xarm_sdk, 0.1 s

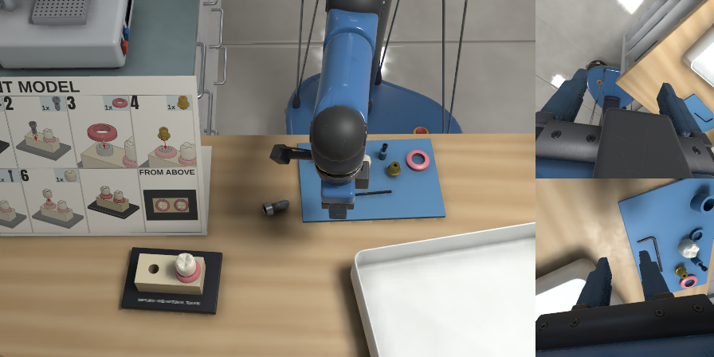R 394 -487 113, -2 12 -99, -79 61 9, 38. L 639 1 266, 0 0 -100, 0 -100 0, 94. Base. Camera 749 -856 1039, -42 28 -86, 56 83 -1
right.set_servo_cartesian([394.0, -486.5, 112.7, 174.8, 4.7, -128.2])
right.set_gripper_position(342)
left.set_servo_cartesian([639.0, 0.7, 266.0, 179.9, 0.1, 0.0])
left.set_gripper_position(850)
base.move(0.0, 0.0, 0.0)

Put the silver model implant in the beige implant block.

right.set_servo_cartesian([357.3, -519.0, 92.5, 173.4, 11.4, -118.4])
right.set_gripper_position(384)
left.set_servo_cartesian([637.9, -1.7, 266.8, 180.0, 0.0, 0.0])
